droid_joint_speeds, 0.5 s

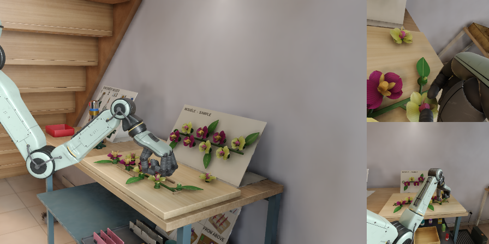R joints 19 25 108 -7 -97 9, 653 -202 65, 0 0 -100, 86 -51 0, 10, tips 22 36 129, 24 77 131, 8 52 88, -13 49 77. Torso joints 546. Camera 424 -1309 481, 26 95 -19, 96 -26 5

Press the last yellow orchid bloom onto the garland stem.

[-0.04, 0.14, -0.09, -0.03, -0.06, 0.02, 0.91, 0.000, -0.002, 0.000, 0.000, 0.002, 0.000, 0.000, 0.000, 0.000, 0.000, -0.001, 0.002, 0.000]
